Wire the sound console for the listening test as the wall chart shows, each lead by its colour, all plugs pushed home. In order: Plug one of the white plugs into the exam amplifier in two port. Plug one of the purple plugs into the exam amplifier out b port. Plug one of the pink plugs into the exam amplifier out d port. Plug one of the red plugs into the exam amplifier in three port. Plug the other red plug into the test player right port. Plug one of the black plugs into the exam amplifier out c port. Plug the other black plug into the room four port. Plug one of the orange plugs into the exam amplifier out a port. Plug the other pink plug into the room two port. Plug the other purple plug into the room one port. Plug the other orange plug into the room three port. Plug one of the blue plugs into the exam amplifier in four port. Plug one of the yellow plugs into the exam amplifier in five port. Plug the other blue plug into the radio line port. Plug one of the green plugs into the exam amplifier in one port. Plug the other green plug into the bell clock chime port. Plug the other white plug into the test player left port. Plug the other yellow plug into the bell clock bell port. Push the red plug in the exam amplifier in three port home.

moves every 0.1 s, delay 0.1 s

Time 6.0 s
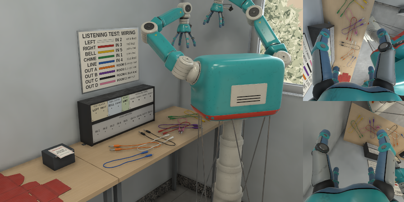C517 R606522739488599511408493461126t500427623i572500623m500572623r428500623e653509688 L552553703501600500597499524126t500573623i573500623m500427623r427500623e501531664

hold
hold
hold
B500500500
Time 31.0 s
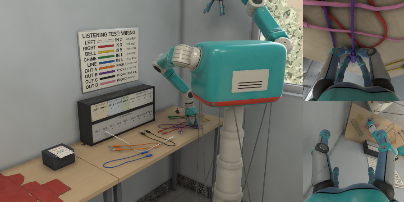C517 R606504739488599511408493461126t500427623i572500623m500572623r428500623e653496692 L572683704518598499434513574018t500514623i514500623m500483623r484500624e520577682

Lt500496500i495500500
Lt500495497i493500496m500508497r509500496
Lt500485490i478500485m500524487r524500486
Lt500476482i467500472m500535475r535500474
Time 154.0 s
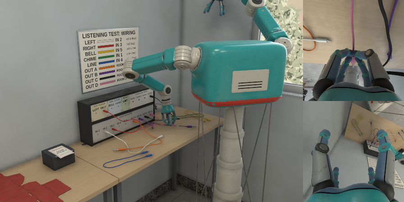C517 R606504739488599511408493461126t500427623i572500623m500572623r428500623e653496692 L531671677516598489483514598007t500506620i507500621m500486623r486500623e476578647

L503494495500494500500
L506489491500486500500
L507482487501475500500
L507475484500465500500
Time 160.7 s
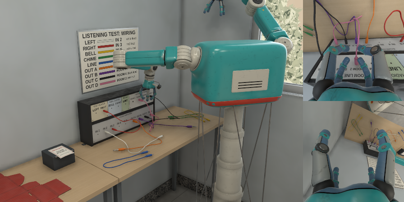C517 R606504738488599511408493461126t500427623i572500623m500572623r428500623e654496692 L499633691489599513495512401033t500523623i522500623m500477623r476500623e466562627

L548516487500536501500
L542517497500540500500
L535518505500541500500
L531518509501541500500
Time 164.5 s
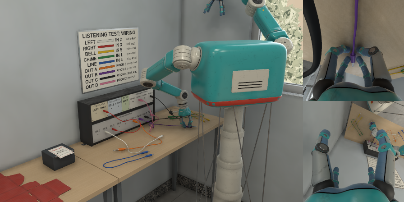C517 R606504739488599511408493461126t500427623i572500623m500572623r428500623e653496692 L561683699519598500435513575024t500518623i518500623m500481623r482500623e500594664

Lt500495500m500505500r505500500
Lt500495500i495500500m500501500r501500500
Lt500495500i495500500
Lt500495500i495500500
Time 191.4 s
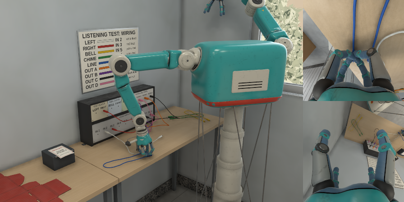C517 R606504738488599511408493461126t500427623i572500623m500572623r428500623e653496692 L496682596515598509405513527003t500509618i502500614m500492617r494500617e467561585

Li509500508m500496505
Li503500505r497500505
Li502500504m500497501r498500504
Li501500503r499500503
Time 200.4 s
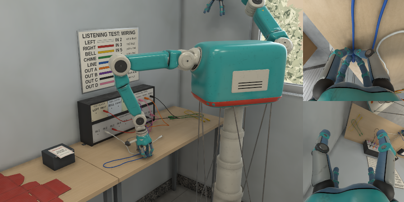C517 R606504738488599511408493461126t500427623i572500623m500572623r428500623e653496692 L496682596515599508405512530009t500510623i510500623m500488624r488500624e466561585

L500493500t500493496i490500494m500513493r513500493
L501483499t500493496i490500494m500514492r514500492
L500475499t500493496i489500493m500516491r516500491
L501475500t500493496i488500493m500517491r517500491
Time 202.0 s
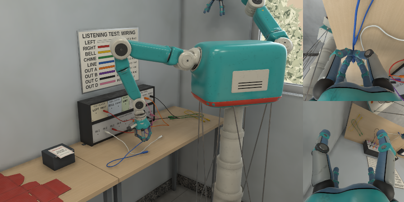C517 R606504738488599511408493461126t500427623i572500623m500572623r428500623e653496692 L493663605512599512401512497006t500507621i508500622m500488624r488500624e468542587

L488472537499458500500i474500480m500531477r531500477
L488478537499458500500t500483488i473500479m500532475r532500475
L489486537499459500500
L488493537499459500500t500484489i475500481m500531477r531500477
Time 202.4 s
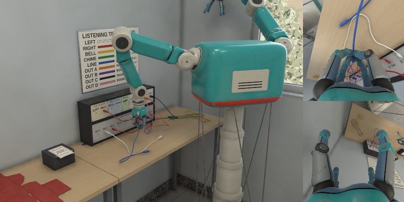C517 R606504738488599511408493461126t500427623i572500623m500572623r428500623e653496692 L487651623500599515427510433005t500507621i508500622m500488624r488500624e470533590

L487498538500458499500i475500480
L485499540500459499500
L478499544499464499500
L471499546499470499500
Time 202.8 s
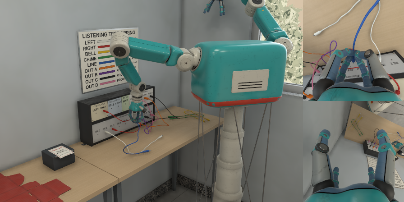C517 R606504738488599511408493461126t500427623i572500623m500572623r428500623e653496692 L480651640492599512479510403005t500507621i508500622m500488624r488500624e468540592

L470500540500480500500
L473502532500490500500
L480510521500496500500
L487519513
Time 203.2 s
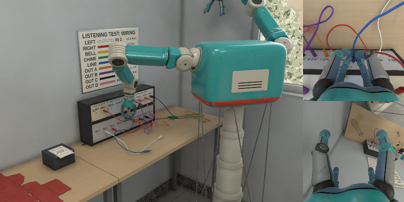C517 R606504739488599511408493461126t500427623i572500623m500572623r428500623e653496692 L468652656490599508505509401005t500507621i508500622m500488624r488500624e465551597

L493524506
L497525502
L499524500
L500522499e500515506
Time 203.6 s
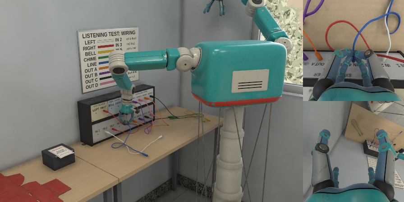C517 R606504739488599511408493461126t500427623i572500623m500572623r428500623e653496692 L465663658491599508505509401005t500507621i508500622m500488624r488500624e464561600

Re500500500 L500516499e500511506
L500509500
hold
L500500499
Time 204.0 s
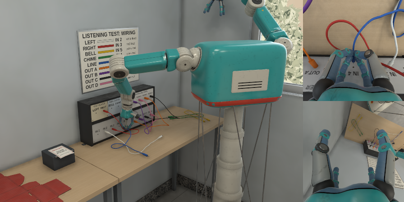C517 R606504739488599511408493461126t500427623i572500623m500572623r428500623e653496692 L465669658490599509505509401005t500507621i508500622m500488624r488500624e464567602

hold
hold
hold
L498498502501500501500
L495498505502500502500
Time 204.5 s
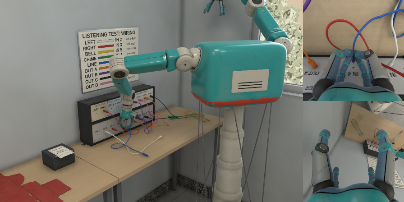C517 R606504739488599511408493461126t500427623i572500623m500572623r428500623e653496692 L465669658490599509505509401005t500507621i508500622m500488624r488500624e464567602

L492498507
L492498508501500501500
L494498507
L495498504
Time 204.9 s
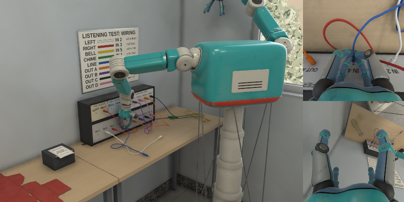C517 R606504738488599511408493461126t500427623i572500623m500572623r428500623e653496692 L462669661488599511505511401005t500507621i508500622m500488624r488500624e464568603

L496498504t500481486i472500476m500534473r534500473
L497499503t500479484i469500473m500536469r536500469
Lt500477481i466500468m500539464r539500464
L498498502
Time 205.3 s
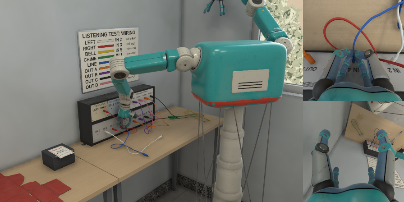C517 R606504738488599511408493461126t500427623i572500623m500572623r428500623e653496692 L461669662488599510505511401005t500506621i508500622m500488624r488500624e464568604

hold
L498498502
L496498504
L493498506
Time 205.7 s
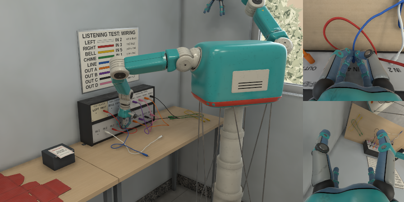C517 R606504738488599511408493461126t500427623i572500623m500572623r428500623e653496692 L460669662488599510505511401005t500506621i508500622m500488624r488500624e464568604

L491498509
L490497510
L489497510
L492498508
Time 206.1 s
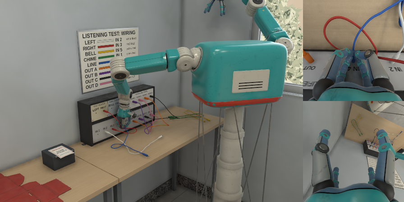C517 R607504738488599512408493461126t500427623i572500623m500572623r428500623e653496692 L459669663489599510505510401004t500506621i508500622m500489624r489500624e464569605

hold
hold
hold
L496498504501500501500t500480484i469500473m500536469r536500469
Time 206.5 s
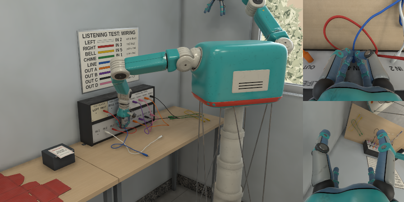C517 R607504738488599512408493461126t500427623i572500623m500572623r428500623e653496692 L459669663489599509505510401004t500506621i508500622m500489624r489500624e464569605

L499499501500500500500t500490493i482500487m500523484r523500484
L500499500t500504500i500500498m500504496r504500496
Lt500509503i508500502m500496500r496500500
Lt500510503i509500502m500496500
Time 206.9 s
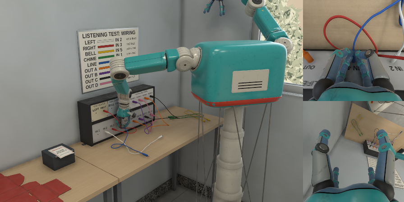C517 R606504739488599511408493461126t500427623i572500623m500572623r428500623e653496692 L459669663489599509505509401007t500508620i509500621m500488623r488500623e464569605

Lt500509503i509500502m500496500r496500500
L501499500t500507501i507500501m500493500r494500500
L502496499t500507500i508500500m500488500r489500499
L504491498i506500500m500487500r489500499
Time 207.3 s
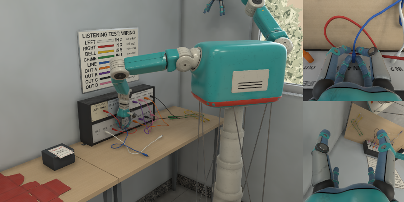C517 R606504738488599511408493461126t500427623i572500623m500572623r428500623e653496692 L459669663489599509505510401021t500519624i518500623m500484622r483500623e464569605

L510484494500502500500i504500500m500488500r490500500
L518479489500504500500
L530481481500510500500m500500501r501500501
L541485474501517501500m500504501r504500501
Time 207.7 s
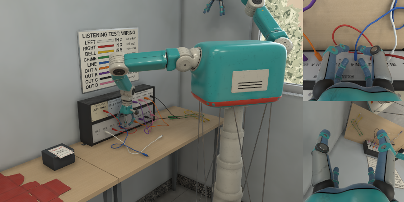C517 R606504739488599511408493461126t500427623i572500623m500572623r428500623e653496692 L465662660489599510500510401038t500523623i522500623m500472623r473500623e464563602

L549488471501522501500
L553490473502525501500m500504500r503500500
L556493484501531500500
L559495498501536500500
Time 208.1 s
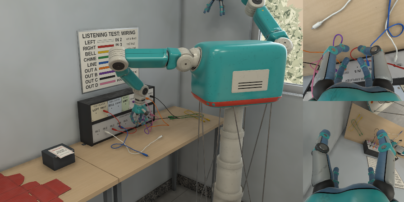C517 R606504738488599511408493461126t500427623i572500623m500572623r428500623e653496692 L487658649492599515465512407033t500523623i523500623m500476623r477500623e464556596

L557497512501539500500
L555499522500541500500
L554500527500542500500
L554500527500542500500
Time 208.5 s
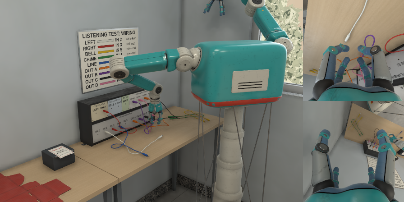C517 R606504738488599511408493461126t500427623i572500623m500572623r428500623e653496692 L512657656503598517419512443032t500523623i523500623m500477623r477500623e464567602

L553500528500542500500
L552500531500542500500
L550501535500542500500e521522561
L548501538500541500500
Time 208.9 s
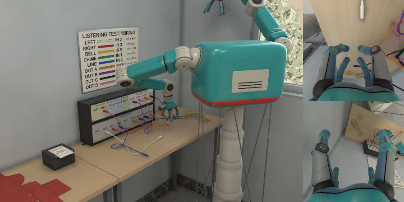C517 R606504738488599511408493461126t500427623i572500623m500572623r428500623e653496692 L535658669513598512401513502032t500523623i523500623m500477623r477500623e469583623

L545501541501540500500
L543501543501540500500
L542501544501540501500
L542502544501540501500
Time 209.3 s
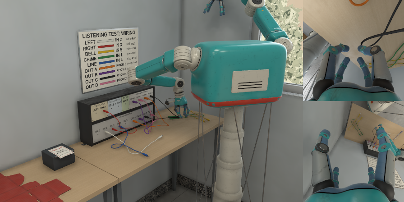C517 R606504739488599511408493461126t500427623i572500623m500572623r428500623e653496692 L554660688517598502420513559032t500523623i523500623m500477623r477500623e482588650

L542502544500540500500
L542501545500540500500
L542501544501540500500
L542502543501539500500
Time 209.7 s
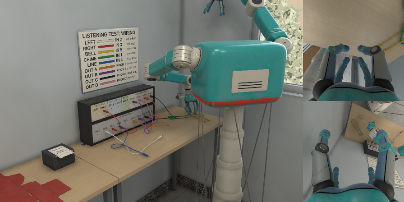C517 R606505739488599511408493461126t500427623i572500623m500572623r428500623e653496692 L572661707515598491467513594032t500523623i523500623m500477623r477500623e504587671

L538502540501535500500
L533501536502531500500
L526500528502526500500
L518500519501519500500
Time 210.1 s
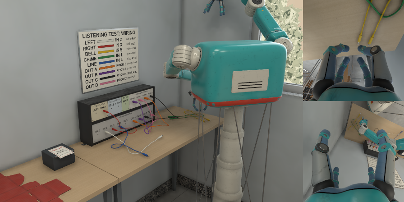C517 R606505739488599511408493461126t500427623i572500623m500572623r428500623e653496692 L588663724510598485517513598032t500523623i523500623m500477623r477500623e533586681

L510500511501510500500
L503499504501504500500
hold
hold
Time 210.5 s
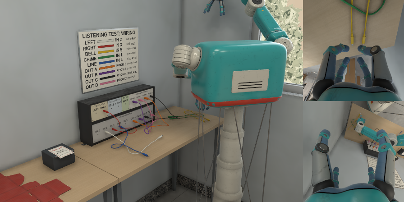C517 R606504739488599511408493461126t500427623i572500623m500572623r428500623e653496692 L592663728508598484531513594032t500523623i523500623m500477623r477500623e547586682

hold
R501501499e501503501 L501502499e501508498
R500509499e501510501 L501509499e502523494
R500517499e502517501 L500517498e502535492
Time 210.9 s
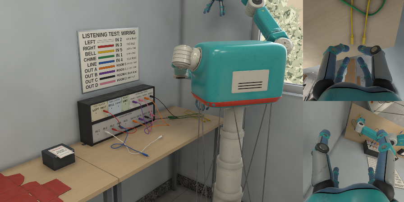C517 R606505739488599511408493461126t500427623i572500623m500572623r428500623e653496692 L592664728508598485531512594032t500523623i523500623m500477623r477500623e547587682

R501520499e503521502 L500521499e503536493
R501517499e500521500 L500518499e503532495
R501511499e498514500 L500511499e503524495
Re499505499 L500503499500500500500e503513496
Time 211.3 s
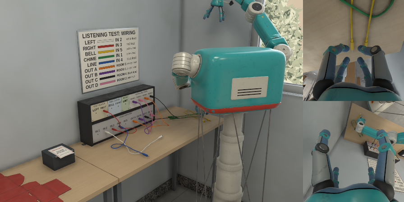C517 R606514739488599511408493461126t500427623i572500623m500572623r428500623e654505692 L592673728508598485530512595032t500523623i523500623m500477623r477500623e548602679

hold
hold
hold
R500499499
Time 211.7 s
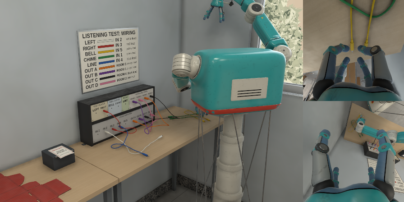C517 R606514739488599511408493461126t500427623i572500623m500572623r428500623e653506692 L592673728508598485530512595032t500523623i523500623m500477623r477500623e549605678

hold
Le498495503
hold
L499500501e499495503
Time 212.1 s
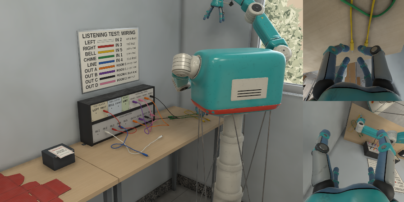C517 R606514739488599511408493461126t500427623i572500623m500572623r428500623e654506692 L592673728508598485530512594032t500523623i523500623m500477623r477500623e548604678

L497504501e501497502
L495509502
L496516502
L497519502
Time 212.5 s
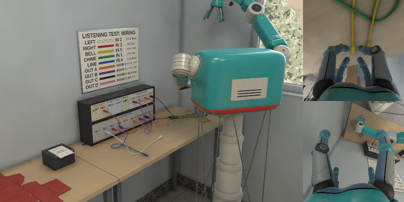C517 R606514739488599511408493461126t500427623i572500623m500572623r428500623e653506692 L590676729508598484530513594032t500523623i523500623m500477623r477500623e549603679

L499515500
L499510499501500501500
L499505499
L500502500
